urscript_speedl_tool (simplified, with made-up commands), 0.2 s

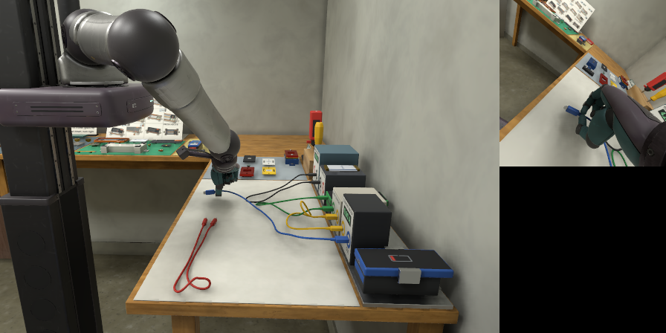R -89 349 957, -5 98 21, -3 -21 98, 0, tips 17 38 106, 19 52 108, 6 44 66, -10 41 60, -21 40 54. Base. Camera 377, 0 27 96, 100 0 0

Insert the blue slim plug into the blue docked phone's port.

speedl(in_tool([0.000, 0.000, -0.009, 0.00, 0.00, 0.00]), a=5)
rq_move(255)
set_thumb([0.000, 0.000, 0.000])
set_index([0.000, 0.000, 0.000])
set_middle([0.000, -0.004, 0.006])
set_ring([0.000, 0.000, 0.000])
set_little([0.000, 0.000, 0.000])
set_base([0.000, 0.000, 0.00])
